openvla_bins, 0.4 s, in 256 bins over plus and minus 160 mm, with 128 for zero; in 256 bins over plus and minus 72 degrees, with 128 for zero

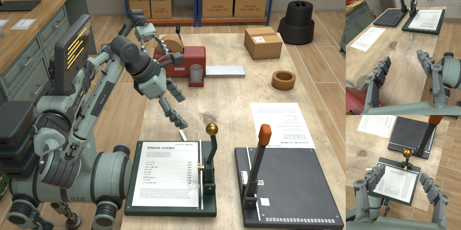R 23 -12 910, 54 56 63, 5 73 -68, 90. L -65 -259 1477, 44 85 -30, -88 32 -36, 70. Camera 903, -4 -79 -61

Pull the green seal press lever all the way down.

done
